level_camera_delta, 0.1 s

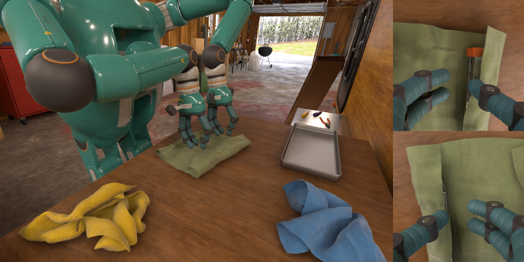R 13 283 544, 19 98 -12, -72 22 66, 20, tips 0 -19 145, 12 18 146, -12 17 146. L 100 283 638, 20 97 -13, 72 -24 -65, 20, tips 0 19 145, 12 -18 146, -12 -18 147. Base. Camera 1138, 1 41 91, 100 -3 0

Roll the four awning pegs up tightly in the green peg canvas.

R498497504508500514499t500501500i500500500m500500500 L497497504509500514501t500500500i500500500m500500500
